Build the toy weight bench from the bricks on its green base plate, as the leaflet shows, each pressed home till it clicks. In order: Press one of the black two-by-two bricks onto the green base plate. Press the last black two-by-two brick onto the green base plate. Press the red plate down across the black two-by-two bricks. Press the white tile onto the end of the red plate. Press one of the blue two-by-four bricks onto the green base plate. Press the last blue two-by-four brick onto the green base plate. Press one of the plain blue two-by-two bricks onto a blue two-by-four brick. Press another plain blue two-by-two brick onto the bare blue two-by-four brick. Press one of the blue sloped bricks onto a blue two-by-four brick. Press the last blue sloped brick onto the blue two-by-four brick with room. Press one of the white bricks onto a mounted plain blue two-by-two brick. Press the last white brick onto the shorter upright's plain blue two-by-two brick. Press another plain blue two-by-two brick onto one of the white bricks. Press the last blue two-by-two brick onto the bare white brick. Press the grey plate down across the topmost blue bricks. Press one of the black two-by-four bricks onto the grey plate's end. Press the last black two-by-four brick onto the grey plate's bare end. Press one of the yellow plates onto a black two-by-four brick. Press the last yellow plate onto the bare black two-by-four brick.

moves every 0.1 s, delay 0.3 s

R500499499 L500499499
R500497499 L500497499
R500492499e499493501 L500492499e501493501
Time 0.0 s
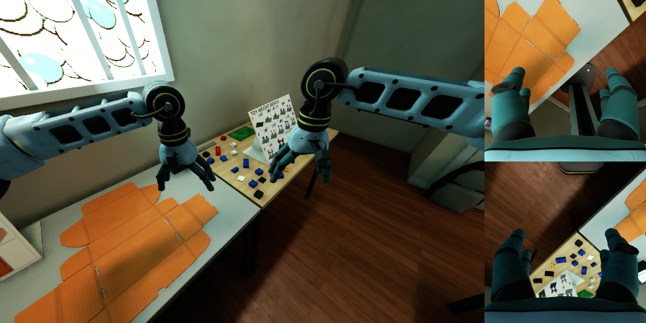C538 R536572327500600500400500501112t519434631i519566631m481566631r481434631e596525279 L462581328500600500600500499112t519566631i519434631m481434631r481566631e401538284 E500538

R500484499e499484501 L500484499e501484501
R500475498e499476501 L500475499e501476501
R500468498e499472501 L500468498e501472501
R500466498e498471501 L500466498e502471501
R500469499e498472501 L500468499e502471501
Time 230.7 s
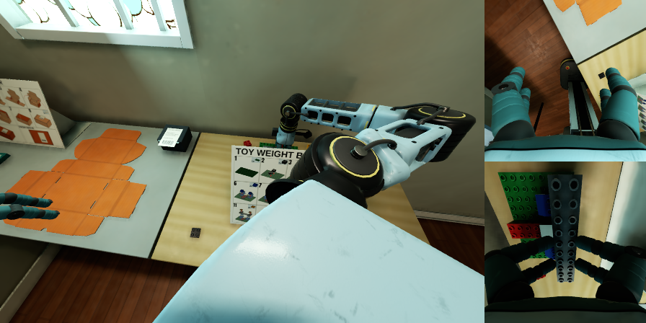C554 R541635359500600499484499401026t519479609i519521609m481522608r481478608e595559308 L396576263500600500562500578112t519566631i519434631m481434631r481566631e393532187 E448554

R500462498e502501494
R500459498e502500495
R500458498e501500497
R500459498i500501500
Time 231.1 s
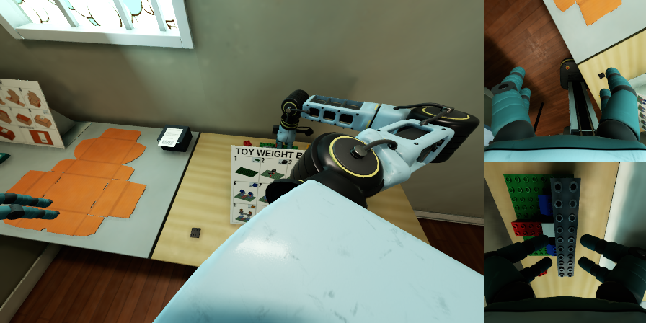C554 R542630359500600500484500401041t519471614i519528613m481528613r481472613e595559307 L396576263500600500562500578112t519566631i519434631m481434631r481566631e393532187 E448554

R500458499
R500458499
R500458499e498501505
R500461498e498497506
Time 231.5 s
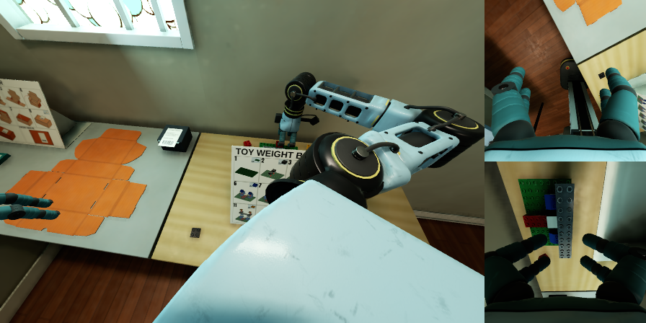C554 R542617359499600500484500401044t519470614i519530614m481530614r481470614e596559305 L396576263500600500562500578112t519566631i519434631m481434631r481566631e393532188 E448554

R500472498e498497505
Re498495505
hold
R500498499
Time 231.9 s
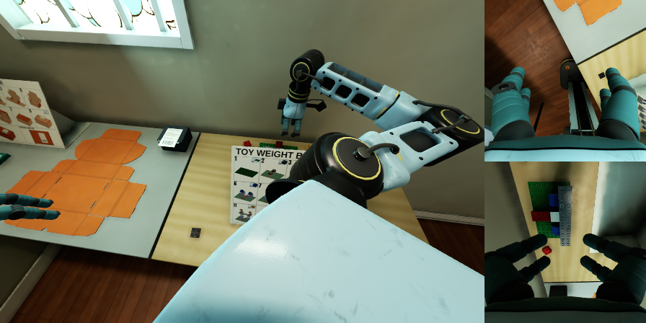C554 R542603359499600500484500401045t519470614i519530614m481530614r481470614e596559305 L396576263500600500562500578112t519566631i519434631m481434631r481566631e393532187 E448554

hold
hold
Rt500498502i500502502m500502502r500498502
Rt500490509i500510509m500510509r500490509
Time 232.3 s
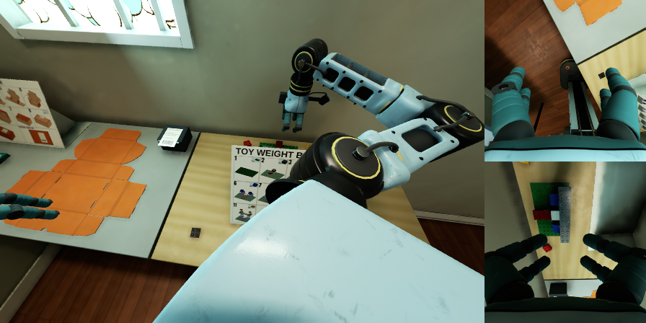C554 R542599359500600500484500401045t519470614i519530614m481530614r481470614e595557306 L396576263500600500562500578112t519566631i519434631m481434631r481566631e393532187 E448554

Rt500478515i500522515m500523515r500478515
Rt500471513i500530514m500530514r500470514
Rt500477507i500526508m500526508r500474508
hold
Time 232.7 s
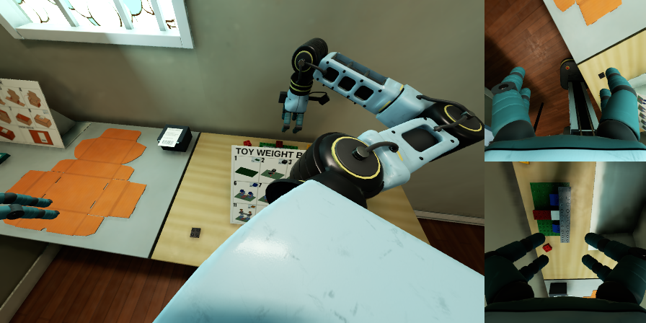C554 R542599359500600499484499401057t519463621i519536620m481536620r481464620e595557306 L396576263500600500562500578112t519566631i519434631m481434631r481566631e393532187 E448554

Rt500494500
hold
hold
R500498498e500497501 L500497498e500497500
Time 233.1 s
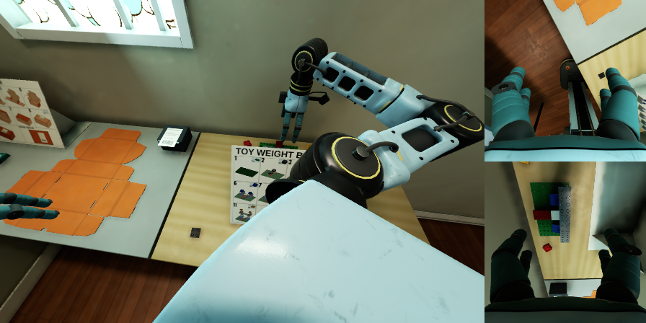C554 R542599359500600499484499401112t519436631i519565631m481565631r481435631e595557306 L396576263500600500562500578112t519566631i519434631m481434631r481566631e393532187 E448554

R500492498e500491501 L500491498e500491500
R500482498e500484501 L500483498e500483500
R500473499e499478502 L500474498e500477501
R500468499e499474502 L500469498e500473501
R500469499e499472502 L501469499e500472501
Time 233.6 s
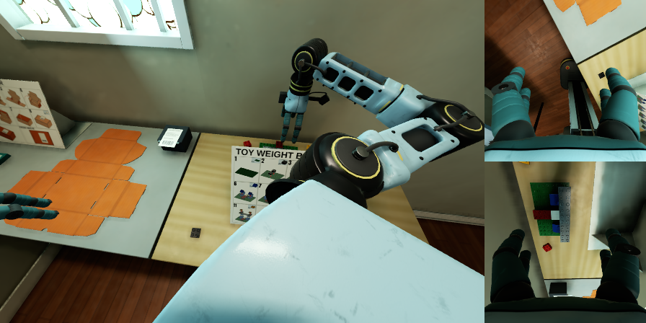C554 R542599359500600499484499401112t519433631i519566631m481566631r481434631e595558306 L396575263500600500562500578112t519566631i519434631m481434631r481566631e394532187 E448554

R500470499e500471501 L501470499e500472501
R501472499e500472501 L501472499e500473501
R501473499e500473500 L500473499e500474500
R500478498e500474500 L500478498e500475500
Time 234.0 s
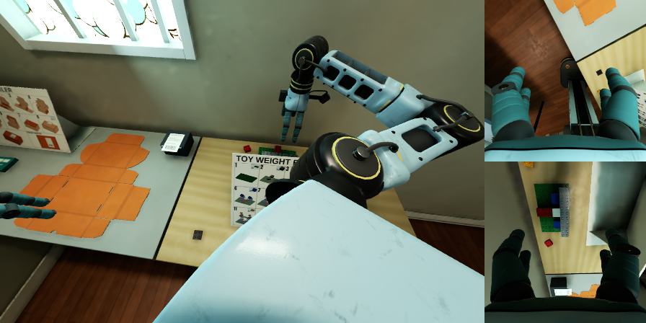C554 R541597359500600499484499401112t519433631i519566631m481566631r481434631e595559307 L396574263500600500562500579112t519566631i519434631m481434631r481566631e394533187 E448554

R500486498e500480500 L500486498e499482500
R500493498
hold
hold
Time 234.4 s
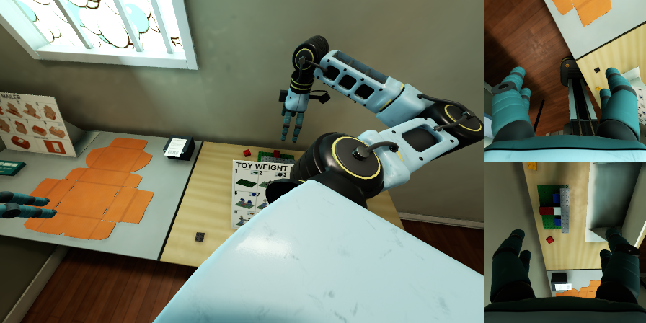C554 R541598359500600499484499401112t519433631i519566631m481566631r481434631e595558307 L396575263500600500562500578112t519566631i519434631m481434631r481566631e394532188 E448554

hold
hold
B495498500
B486495500
L502499498 B473491501
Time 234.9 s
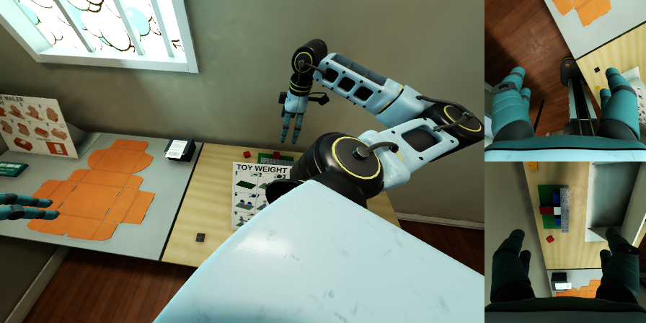C554 R542599359500600499484499401112t519433631i519566631m481566631r481434631e595557306 L396576263500600500562500578112t519566631i519434631m481434631r481566631e393532187 E448554

B461488501
B451485501
B443482501
B438480501
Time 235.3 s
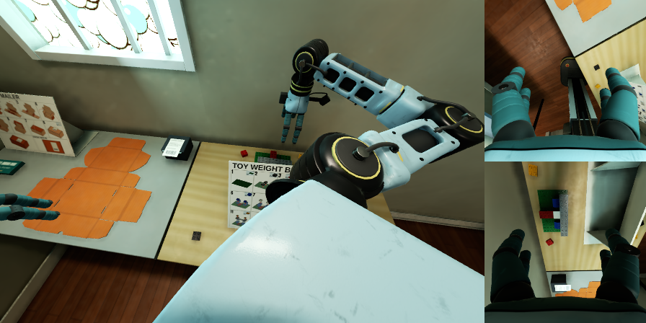C554 R543599358500600499484499401112t519433631i519566631m481566631r481434631e596557305 L397576263501600500562500579112t519566631i519434631m481434631r481566631e394532187 E448554

B436479501
B437479501
B439480502
B445483502
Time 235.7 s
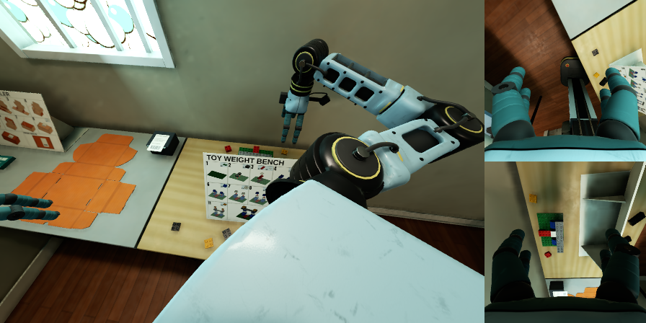C554 R542599359500600500484500401112t519433631i519566631m481566631r481434631e592558307 L397576263500600500562500578112t519566631i519434631m481434631r481566631e390532188 E448554

B453485501
B464488500
B475492500
B488497500
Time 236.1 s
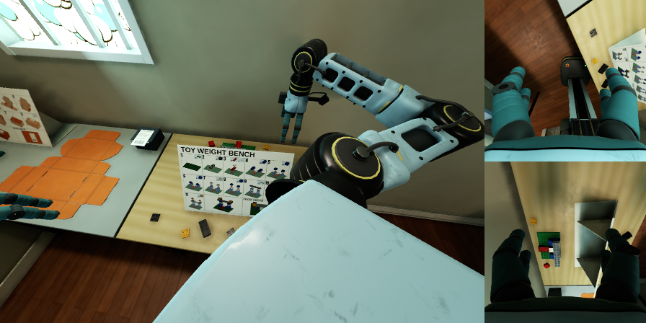C554 R541599359499600500484499401112t519433631i519566631m481566631r481434631e592557308 L396576263500600500562500578112t519566631i519434631m481434631r481566631e390532189 E448554

hold
hold
hold
hold
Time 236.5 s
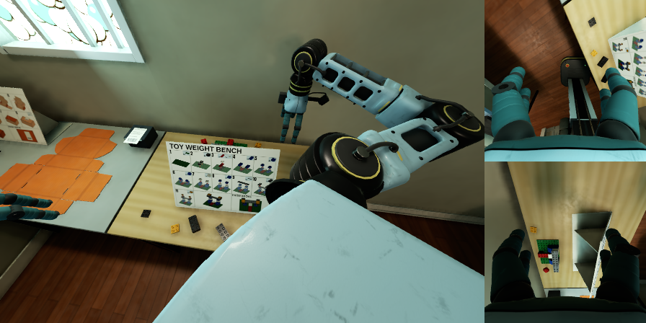C554 R541599359499600500484500401112t519433631i519566631m481566631r481434631e594557307 L396576263500600500562500578112t519566631i519434631m481434631r481566631e392532188 E448554

hold
hold
hold
hold
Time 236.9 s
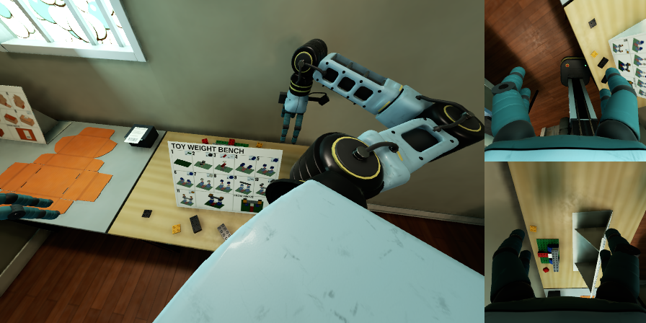C554 R542599359500600499484499401112t519433631i519566631m481566631r481434631e596557306 L397576263500600500562500579112t519566631i519434631m481434631r481566631e394532187 E448554

R493495494500496500500t500504500i500496500m500496500r500504500e500494502
R486490489500491500500t500513500i500487500m500487500r500513500e499490505
R473486479500483500500t500513500
R460484471500476500500t500512500i500488500m500488500r500512500
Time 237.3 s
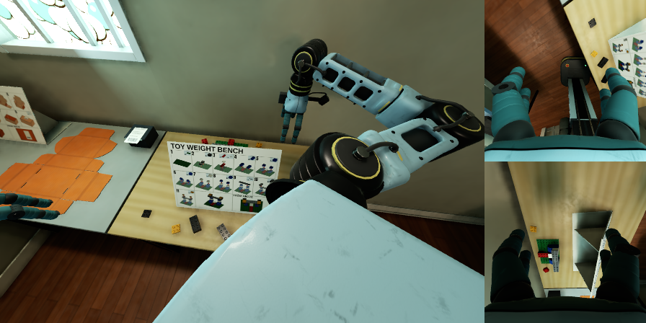C554 R541599359500600499485499401112t519434631i519566631m481566631r481434631e595557306 L396576263500600500562500578112t519566631i519434631m481434631r481566631e393532187 E448554

R451485465500471500500t500512500i500488500m500488500r500512500
R447486464500469500500t500512500i500488500m500488500r500512500
R445490463500468500500t500512500i500488500m500488500r500512500
R444494463499468501500t500512500i500488500m500488500r500512500
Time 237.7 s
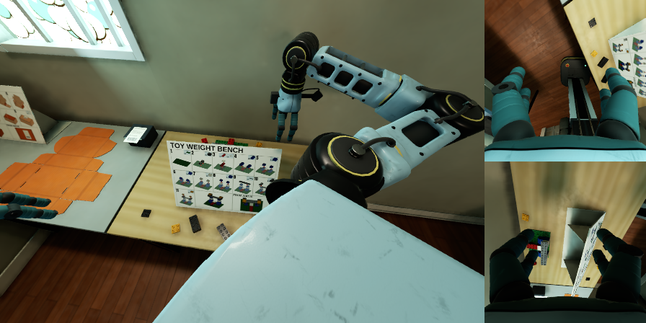C554 R532594352500600500505500400087t519449631i519552631m481552631r481448631e594554309 L396575263500600500562500578112t519566631i519434631m481434631r481566631e393532188 E448554

R444500463499468501500t500511500i500488500m500488500r500512500
R445506463499468501500t500505500i500495500m500495500r500505500
R446513464500468501500t500503500i500495500m500495500r500505500
R448520464500468501500t500503499i500496499m500496499r500504499e451495538
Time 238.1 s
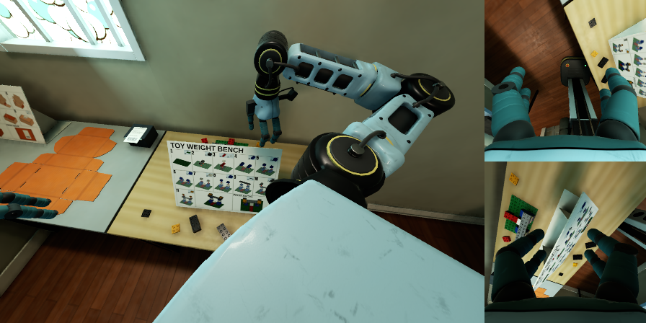C554 R513591341501600500541500409058t519464631i519538631m481538631r481462631e587551321 L396575263500600500562500578112t519566631i519434631m481434631r481566631e394532188 E448554

R452526464499468501500t500508499i500488498m500488498r500512498e449497532
R456532464499468501500t500503500i500496500m500496500r500504500e449499528 Le500497500
R462537464499468501500t500498501i500501501m500501501r500499501e450503523
R467541466500468502500i500504501m500504501r500496501
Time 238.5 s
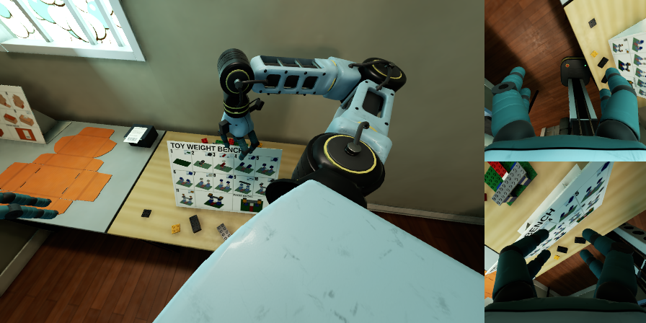C554 R495596329501600500571499430045t519470631i519531631m481531631r481469631e572550335 L397575263500600500562500578112t519566631i519434631m481434631r481566631e394532187 E448554

R474545466500469501500
R480548466500469501500t500499500
R486550466500468501500
R490551466500468502500
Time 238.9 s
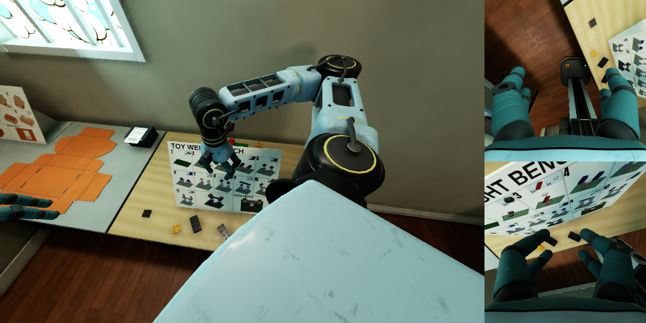C554 R482609318501600500592499461044t519470631i519529631m481529631r481471631e555551344 L397576263500600500562500578112t519566631i519434631m481434631r481566631e394532187 E448554

R495552466499468502500
R500553466499468502500
R504552466500468501500e471523497
R507551466500468501500
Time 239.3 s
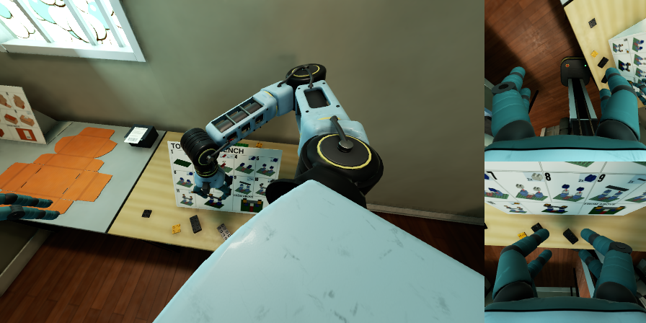C554 R477626306501600500600499497045t519469631i519530631m481530631r481470631e541557347 L397576263500600500562500578112t519566631i519434631m481434631r481566631e394532187 E448554

R510548465500468501500
R512546467500470501500
R512541472500475501500
R510537480500482501500
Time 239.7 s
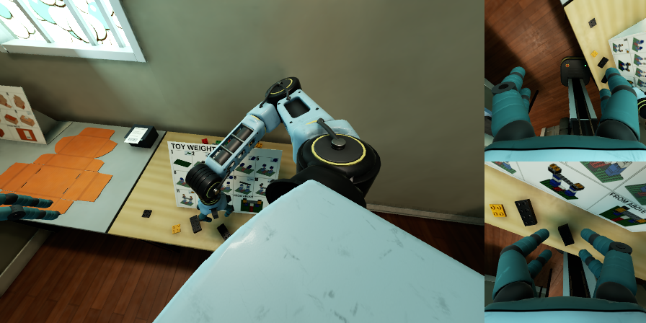C554 R478644295501600500594499534045t519469631i519530631m481530631r481470631e531565346 L397576263500600500562500578112t519566631i519434631m481434631r481566631e394532187 E448554

R506531488500490501500
R503526495
R501516498
R501508500
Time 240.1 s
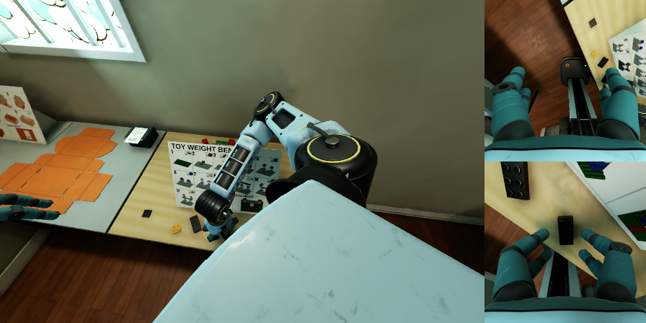C554 R482658286501600500581499558045t519469631i519530631m481530631r481470631e524574344 L397576263500600500562500578112t519566631i519434631m481434631r481566631e394532187 E448554

hold
hold
hold
hold
